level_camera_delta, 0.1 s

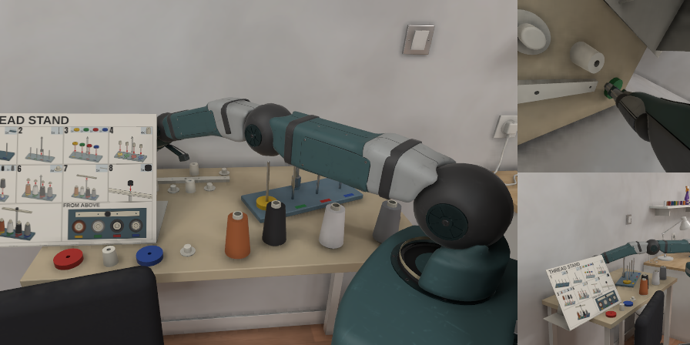R -331 458 1044, -9 40 91, -86 42 -27, 30, tips 58 103 74, 27 144 97, 4 153 102. Base. Camera 1309, 1 44 90, 100 -3 0

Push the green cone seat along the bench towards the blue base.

R498507501503498499499t499500500i500500501m500500500 B500500500
